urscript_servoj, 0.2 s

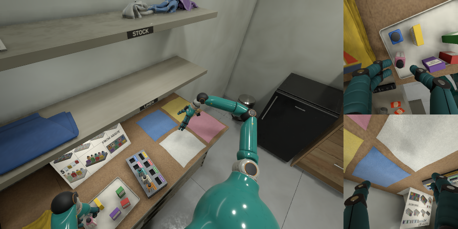R joints 141 91 -92 95 -61 67 71, 600 -253 158, 33 41 -85, -79 62 0, 126, tips 0 -75 146, 12 74 147, -12 74 147. L joints 132 108 -86 97 -74 100 -86, 467 465 110, 0 0 -100, -26 -97 0, 38, tips 0 28 146, 12 -27 147, -12 -27 147. Torso joints 293. Base. Camera 114 325 949, 50 -51 -70, -68 -74 5
servoj([2.4625, 1.5801, -1.6105, 1.6566, -1.0585, 1.1741, 1.2407]) # right
rq_move(0) # right
set_thumb([0.000, -0.075, 0.146]) # right
set_index([0.012, 0.074, 0.147]) # right
set_middle([-0.012, 0.074, 0.147]) # right
servoj([2.3048, 1.8769, -1.4931, 1.6943, -1.2890, 1.7460, -1.4934]) # left
rq_move(178) # left
set_thumb([0.000, 0.028, 0.146]) # left
set_index([0.012, -0.027, 0.147]) # left
set_middle([-0.012, -0.027, 0.147]) # left
set_torso([0.293])
set_base([0.000, 0.000, 0.0000])

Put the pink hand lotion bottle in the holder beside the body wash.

servoj([2.2624, 1.8881, -1.5100, 1.7230, -1.2960, 1.6829, -1.4928]) # left
rq_move(177) # left
set_thumb([0.000, 0.029, 0.146]) # left
set_middle([-0.012, -0.028, 0.147]) # left
